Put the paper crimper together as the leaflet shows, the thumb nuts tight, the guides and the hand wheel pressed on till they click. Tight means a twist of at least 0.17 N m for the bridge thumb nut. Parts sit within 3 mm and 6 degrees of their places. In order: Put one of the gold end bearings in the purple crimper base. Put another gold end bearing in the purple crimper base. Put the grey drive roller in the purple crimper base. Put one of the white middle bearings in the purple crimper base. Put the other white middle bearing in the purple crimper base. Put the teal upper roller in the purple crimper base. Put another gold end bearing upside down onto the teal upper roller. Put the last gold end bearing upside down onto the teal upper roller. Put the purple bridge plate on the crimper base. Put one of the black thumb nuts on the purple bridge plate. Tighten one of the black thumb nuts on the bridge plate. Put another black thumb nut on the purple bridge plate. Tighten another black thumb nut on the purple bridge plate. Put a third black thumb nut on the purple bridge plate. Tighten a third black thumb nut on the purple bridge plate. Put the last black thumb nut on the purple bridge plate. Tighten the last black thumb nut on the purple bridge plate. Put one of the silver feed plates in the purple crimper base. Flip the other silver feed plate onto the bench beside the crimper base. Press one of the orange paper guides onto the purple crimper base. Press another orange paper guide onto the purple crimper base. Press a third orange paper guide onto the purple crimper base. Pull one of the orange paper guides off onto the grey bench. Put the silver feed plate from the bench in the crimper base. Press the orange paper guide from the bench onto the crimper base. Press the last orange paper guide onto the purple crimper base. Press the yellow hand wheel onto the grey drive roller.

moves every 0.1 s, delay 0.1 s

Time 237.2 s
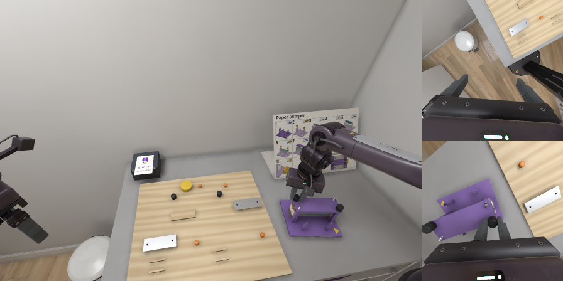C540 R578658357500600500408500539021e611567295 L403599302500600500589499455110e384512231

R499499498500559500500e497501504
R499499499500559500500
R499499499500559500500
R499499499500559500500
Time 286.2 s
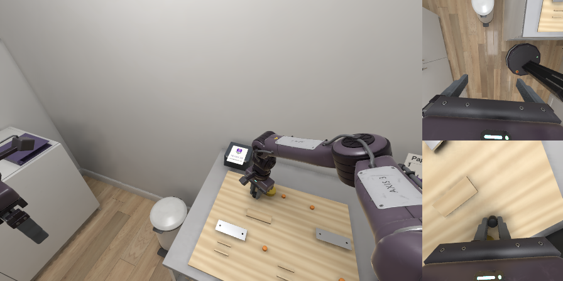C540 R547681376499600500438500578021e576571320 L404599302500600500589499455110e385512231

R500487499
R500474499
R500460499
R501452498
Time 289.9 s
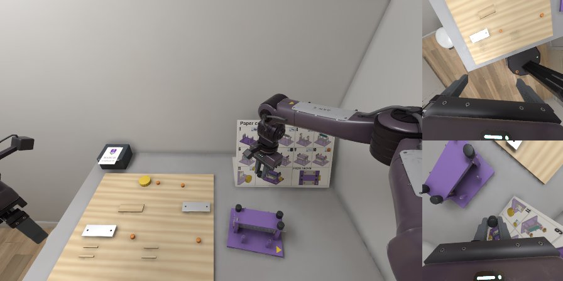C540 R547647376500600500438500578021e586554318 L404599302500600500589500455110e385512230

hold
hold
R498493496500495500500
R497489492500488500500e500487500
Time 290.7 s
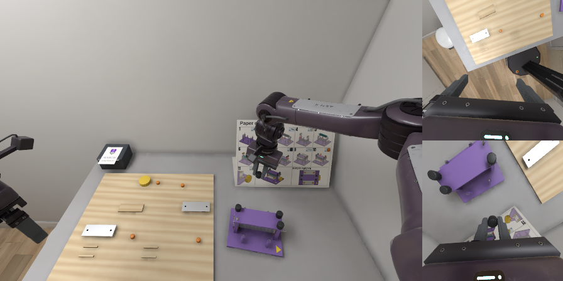C540 R544644372500600500414500552021e587550317 L404599302500600500589499455110e385512231

R491499486500468500500
R491499486500468500500
R492499485500469500500e499493500
R492499485500469500500
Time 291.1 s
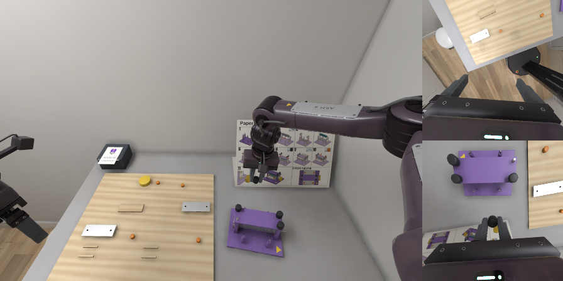C540 R540644366500600500400500505021e588548316 L404599302500600500589499455110e385512230

R492499486500468500500
R492499486500468501500
R492499487500469501500
R493500487500469500500
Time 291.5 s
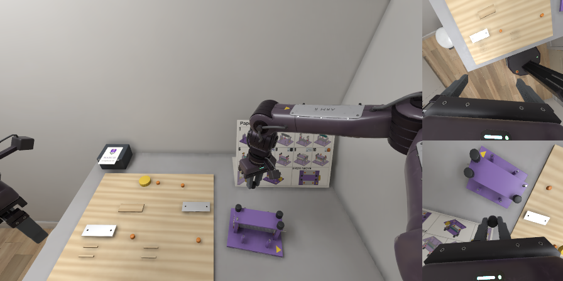C540 R537644361500600500410499457021e588546316 L404599302500600500589499455110e385512231

R493500487500468500500
R492499487500468500500
R492499487500469500500
R492500486500469500500
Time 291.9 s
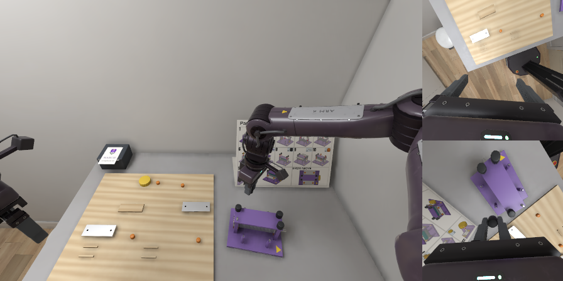C540 R533644356500600500440500420021e588544316 L404599302500600500589499455110e385512231

R492500484500468500500
R491500484500468500500
R491500484500468500500
R491501484500469500500
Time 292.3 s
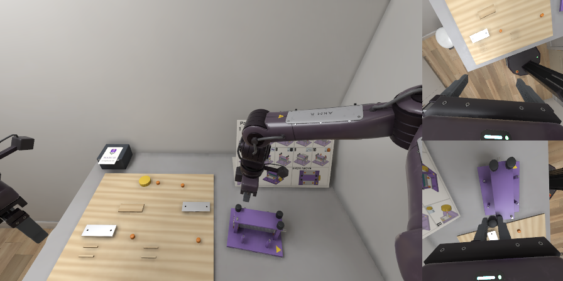C540 R529645349500600500485500401021e587543316 L404599302500600500589499455110e385512231

R491501485500469501500
R491500486500468501500
R492500486500468500500
R492501486500469500500
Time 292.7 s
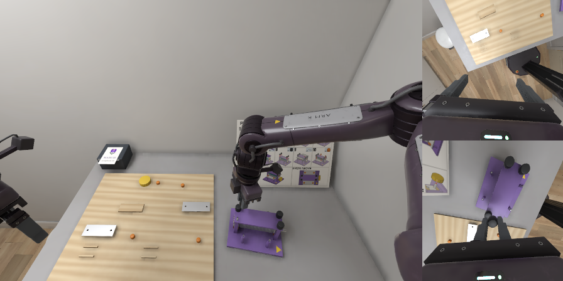C540 R525645343500600500533500405021e586542316 L404599302500600500589499455110e385512231

R493503488500469500500
R495505489500471500500
R496511491500481500500
R497516493500491500500
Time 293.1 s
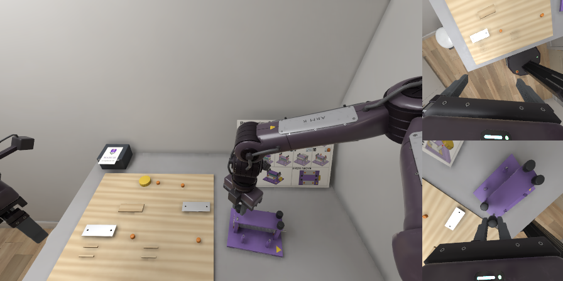C540 R522647339500600500570500429021e584541318 L404599302500600500589499455110e385512231

R499511496
hold
hold
hold
hold
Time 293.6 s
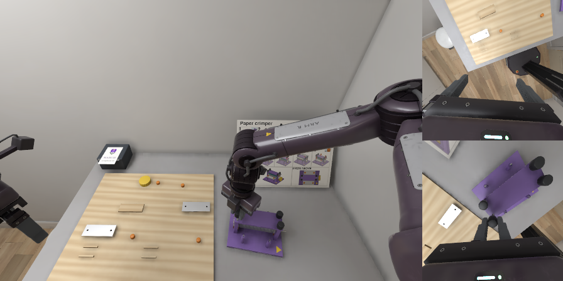C540 R522651337500600500573500432021e582542319 L404599302500600500589499455110e385512231

R500499499500499500500
R501500499
hold
hold
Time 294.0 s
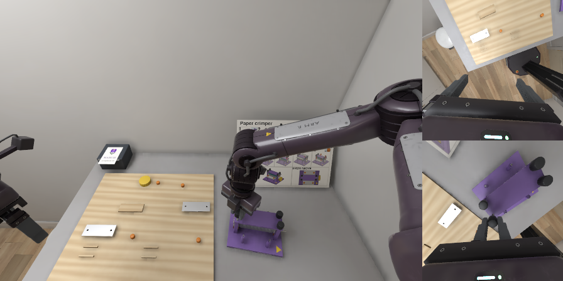C540 R522651337500600500574500432021e582542319 L404599302501600500589499455110e385512231

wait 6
R500502499
R500505498
R501506498
R501505499
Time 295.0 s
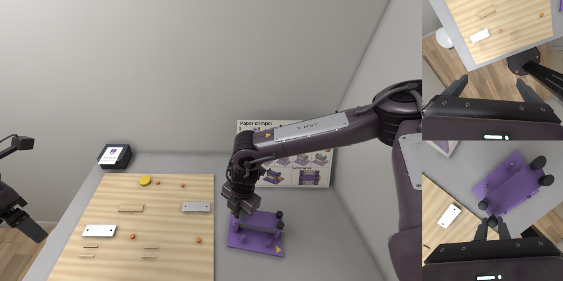C540 R522652337500600500574500432021e582543319 L404599302500600500589499455110e385512231

R501503499
R500502499
R500502499
R500502499
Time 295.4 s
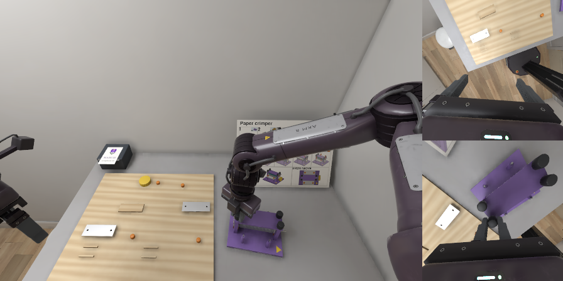C540 R522654337500600500574500432021e581544319 L404599302500600500589499455110e385512231

hold
hold
hold
R500502499
R500504499
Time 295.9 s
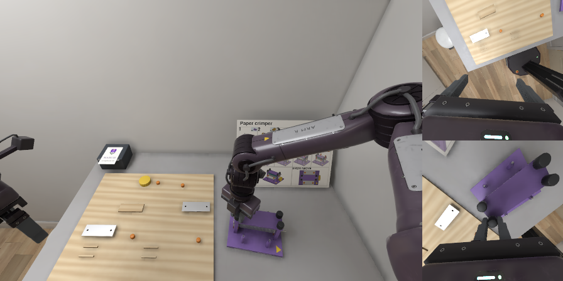C540 R522655337500600500574500432021e581544319 L404599302500600500589499455110e385512231

R500505499
R500504499
R500502499
R500501499500504500500e503508500
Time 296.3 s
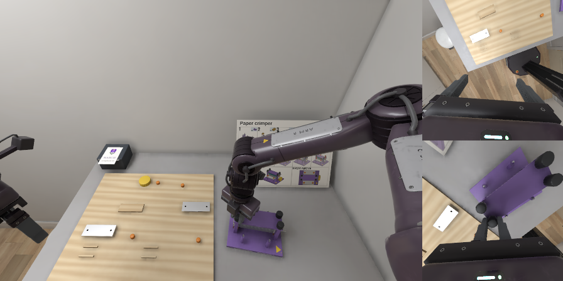C540 R522657337500600500574500432021e580545320 L404599302500600500589499455110e385512231

R500501499500525500500e506514499
R500501500500547500500
R500501500500557500500
R500501500501559500500
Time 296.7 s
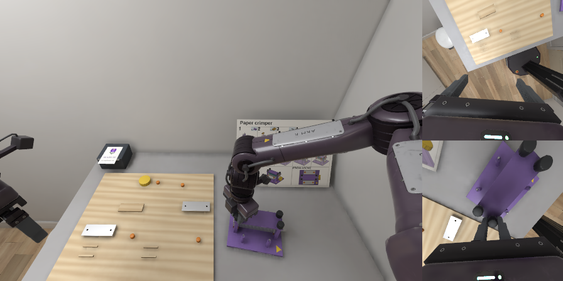C540 R522656337500600500545500411021e583549319 L403598302500600500589499455110e385512231

R500501500501559500500e501508500
R500501500500559500500
R500501500500559500500
R500501500501559500500
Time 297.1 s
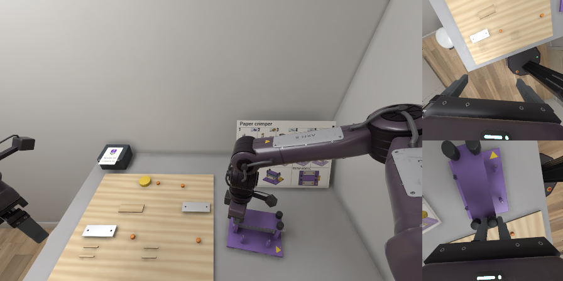C540 R522658338500600500459500409021e584554319 L403599302500600500589500455110e385512231

R500501500501559500500e501505500
R501501499500559500500
R501501499500559500500
R501501499501559500500e499506500
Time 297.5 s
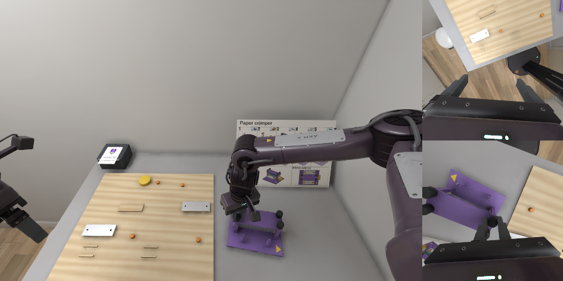C540 R522657338500600500403500475021e586556318 L403598302501600500589499455110e385512231

R501501499501559500500
R500501499500558500500
R500501499500558500500
R500501499500559500500
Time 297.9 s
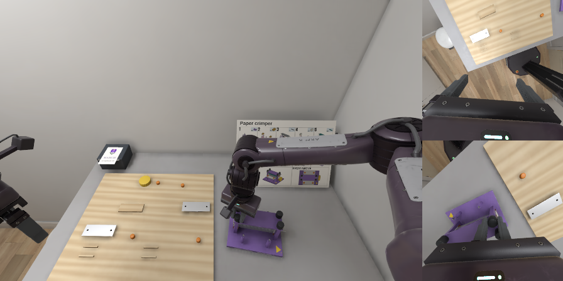C540 R522657338500600500420500559021e587560317 L404599302500600500589499455110e385512231

R500501499500559500500e499506500
R500501499500559500500
R500501499500559500500
R500501499500558500500
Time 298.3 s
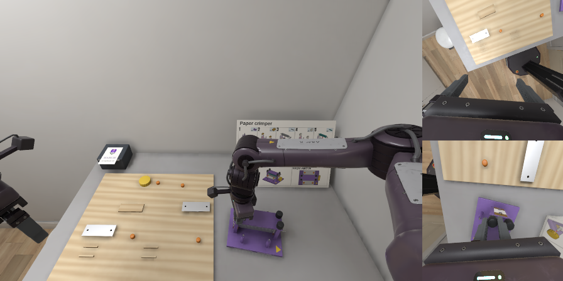C540 R522657338500600500496500600021e588563317 L403599302500600500589499455110e385512231

R500501499500558500500e499505500
R499501499500559500500e498502501
R499501499500559500500
R499501499500555500500
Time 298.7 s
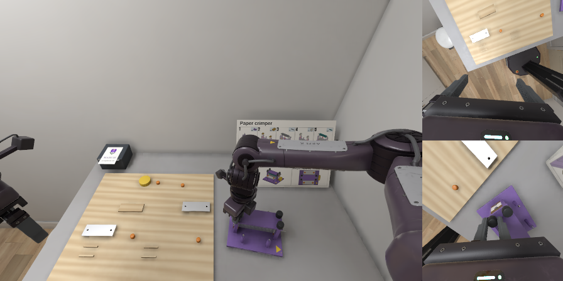C540 R522657337500600500575500566021e588565316 L403599302500600500589499455110e385512231

R499501499500534500500e500502500
hold
R500501499500502500500
hold
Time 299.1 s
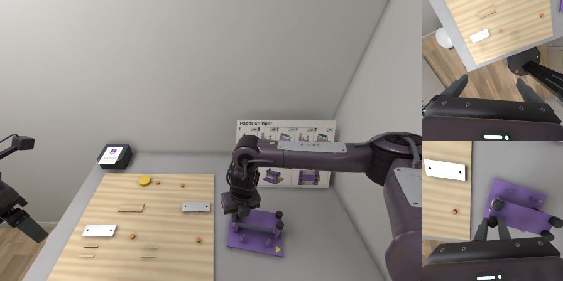C540 R522657337500600500598500520021e588566316 L403599302500600500589499455110e385512231

hold
R500501499500499500510
R500501499500499500507
hold
hold
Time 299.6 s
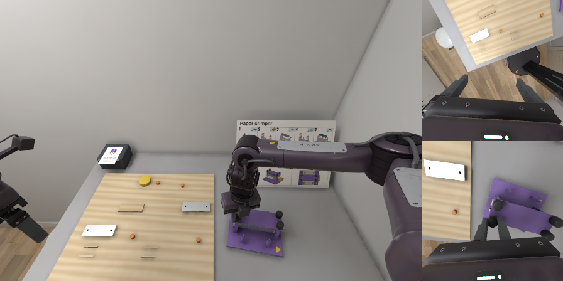C540 R522657337500600500598500519022e588566316 L403599302500600500589499455110e385512231

hold
hold
R501499499501496501500
R501498499501475501500
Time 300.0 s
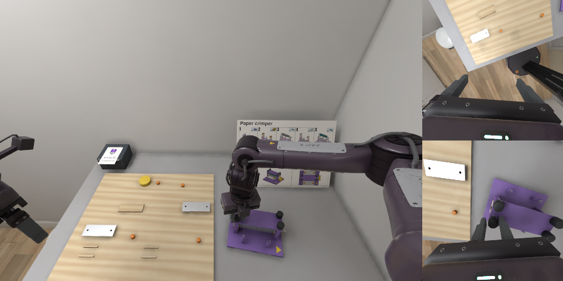C540 R522658337500600500598500521028e588566316 L404599302501600500589499455110e385512231

R500498500500453500500
R500498500500444500500e495492504
R500499499500442500500
R500499499500441500500
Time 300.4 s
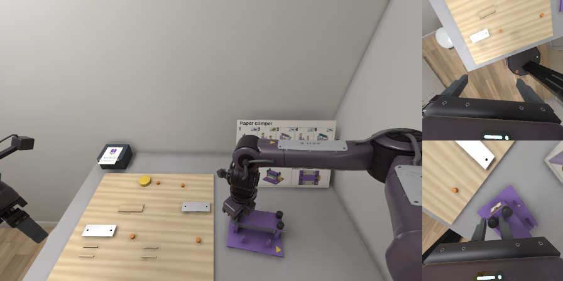C540 R522657337500600500562501578028e588564316 L404599302500600500589499455110e385512231

R500500499500442500500
R501500499501442500500e496492503
R501499499501441500500
R500499499500442500500
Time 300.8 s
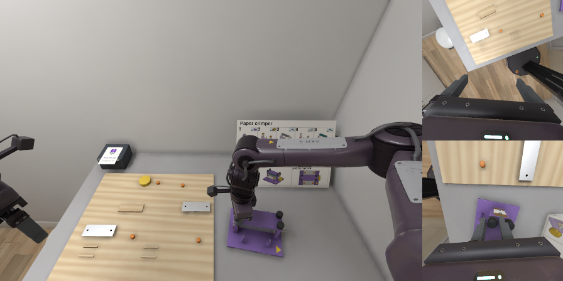C540 R522657337500600500478500598028e587561317 L404599302500600500589499455110e385512231

R500499499500442500500
R501499499500442500500e495493503
R500499499500442500500
R500500499500441500500e493491504
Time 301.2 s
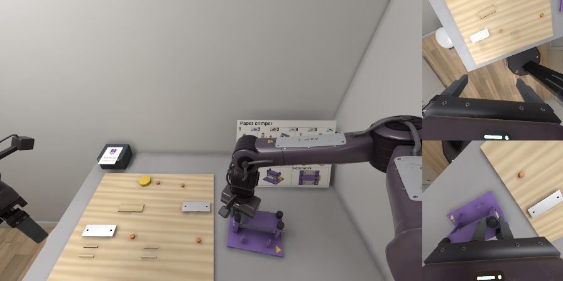C540 R522657337500600499411500545028e586558318 L404599302501600500589499455110e385512231

R501500499500441500500
R501499499500442500500
R501499499500442500500
R500499499500441501500e496491502
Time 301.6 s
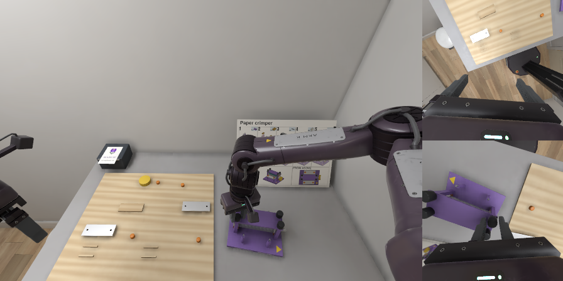C540 R522657337501600500409501459028e585554318 L404598302500600500589499455110e385512231

R500499499500442501500
R501500498500442500500
R500500498500442500500e492490503
R500499499500441500500e495495502
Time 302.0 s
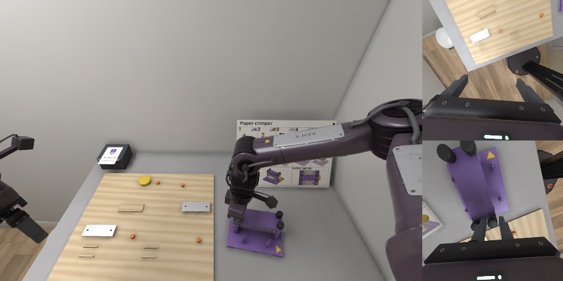C540 R522657337500600500475500403028e584551319 L404599302500600500589499455110e385512231

R500499500500445500484
R501499499500467500500
R501499499500489501500
hold
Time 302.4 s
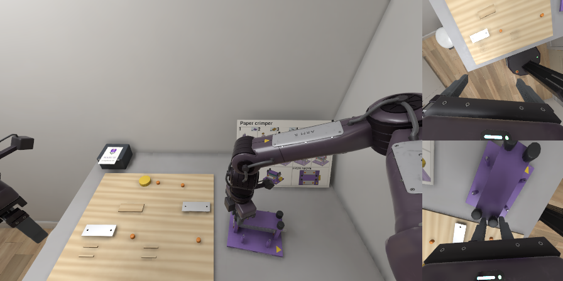C540 R522657337500600500537500407028e582549319 L404599302501600500589499455110e385512231

R501500499500500500500
hold
R500499499500504500500
R500499499500525500500
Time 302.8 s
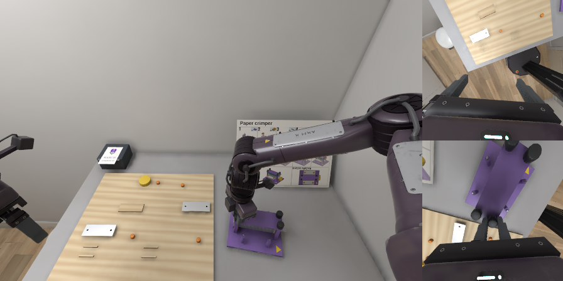C540 R522657337500600500537500407021e583549319 L404599302500600500589499455110e385512231

R500500499500547500500
R500499499500556500500
R500499499500558500500
R500499499500558500500
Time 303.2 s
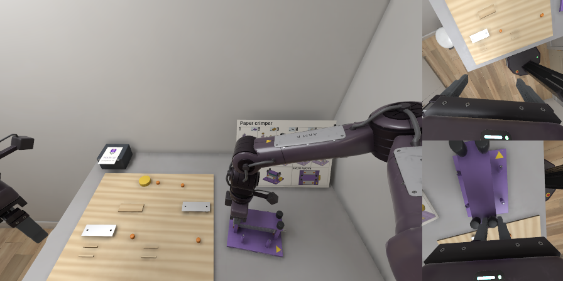C540 R522657337500600500469500405021e584552319 L404599302500600500589499455110e385512231

R500499499500558500500e499507501
R500499499500559500500
R500499499500559500500
R500499499500558500500
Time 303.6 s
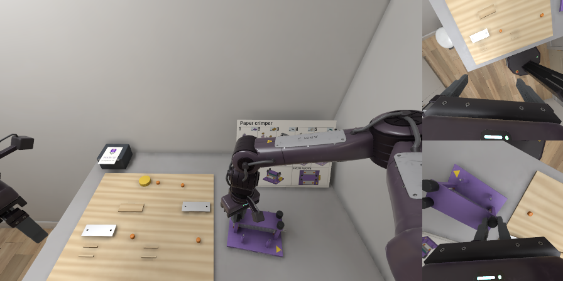C540 R522657337500600500406500465021e586556318 L404599302500600500589499455110e385512231

R500499499500558500500e499507500
R500499499500559500500
R500499499500559500500
R500499499500558500500
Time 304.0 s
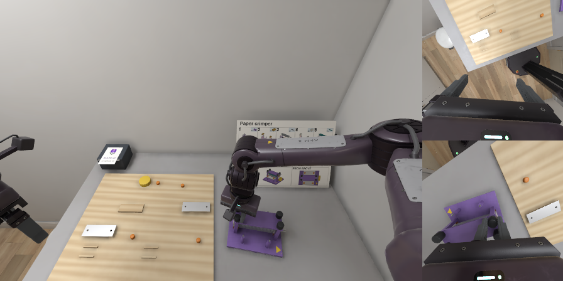C540 R522658337500600500414500551021e587560317 L404599302500600500589499455110e385512231

R500499499500558500500e499505500
R500499499500559500500
R500499499500558500500
R499499499500558500500
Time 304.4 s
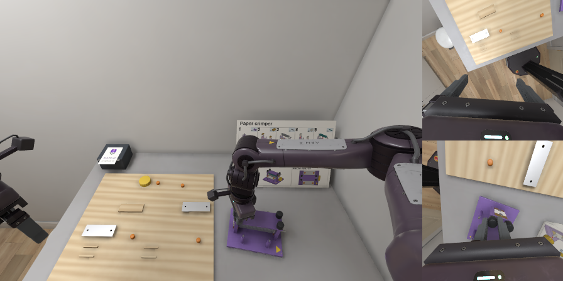C540 R522658337500600500485500599021e588563317 L404599302500600500589499455110e385512231

R499499499500559500500e499505500
R499499499500559500500e498496502
R500499499500558500500
R500499500500558500500
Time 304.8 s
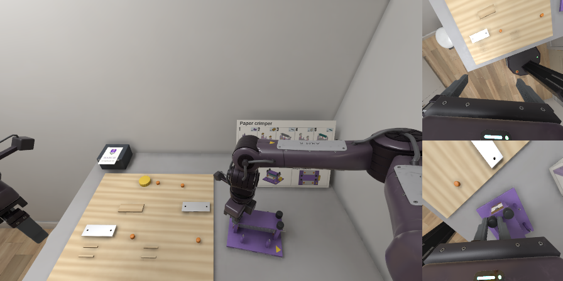C540 R522658337500600500567500574021e588564316 L403599302500600500589499455110e385512231

R500499500500554500500e499504500
R500499500500534500500
R500499500500512500500
hold
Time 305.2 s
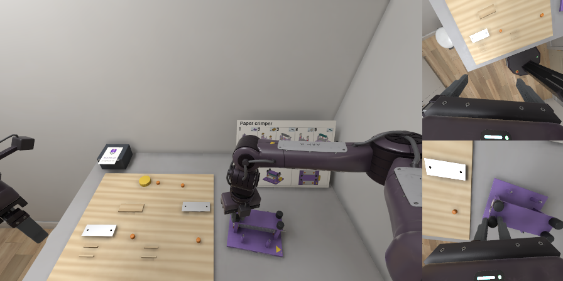C540 R522658337500600500598500520021e588566316 L404599302500600500589499455110e385512231

hold
R500499500500500500510
R500499500501500500507
hold
R500499500500499500500
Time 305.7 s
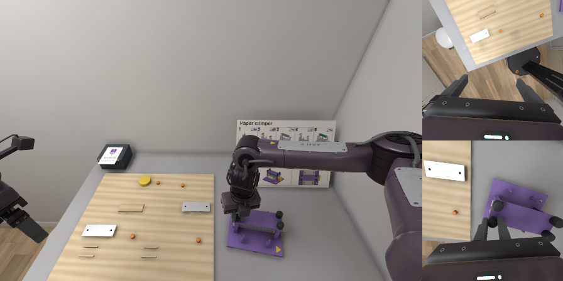C540 R522658337500600500598500519021e588566316 L403599302500600500589499455110e385512231

R500500499500495500500
R500500498500475500500
R501499498500453500500
R501499498500443500500e497492503
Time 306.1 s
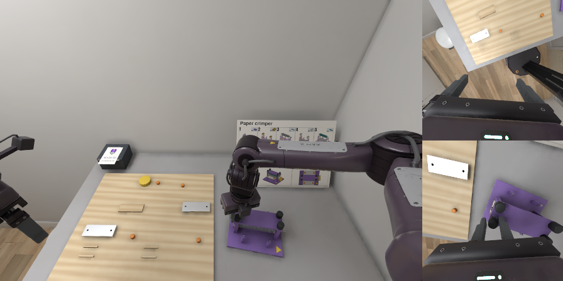C540 R522658337500600500594500535028e588565316 L404599302500600500589499455110e385512231

R501500499500442500500
R501499499500442500500
R500499499500442500500
R500499499501441500500e496492503
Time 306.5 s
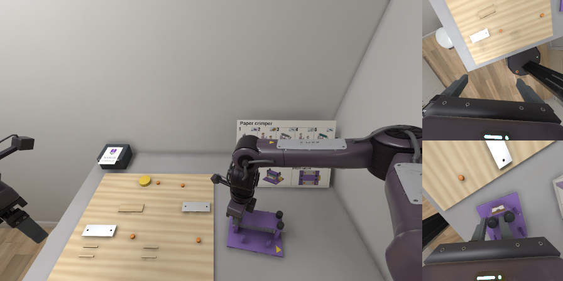C540 R522658337500600499534501594028e588562317 L404599302500600500589499455110e385512231

R501500499501441500500
R500499499500442500500
R501500499500442500500e495493503
R500499499500442500500
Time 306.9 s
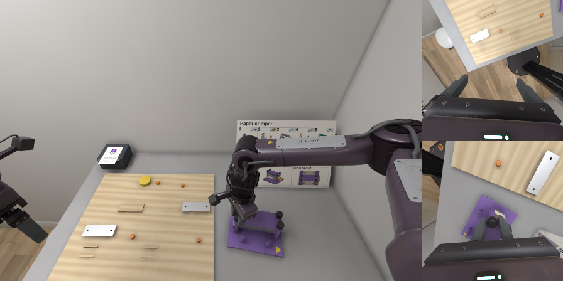C540 R522658337500600500448500585028e587560317 L404599302500600500589499455110e385512231

R500499499500441500500
R501499499500441500500e495490503
R501499499500442500500
R500499499500442500500
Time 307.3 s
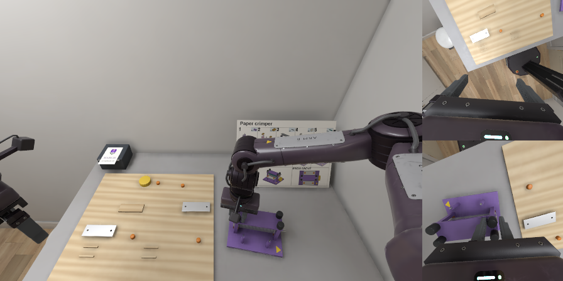C540 R522658337500600500401500513028e585556318 L404599302501600500589499455110e385512231

R500500499500442501500
R501499499500441501500e495489502
R501499498500441500500
R500499499501442500500
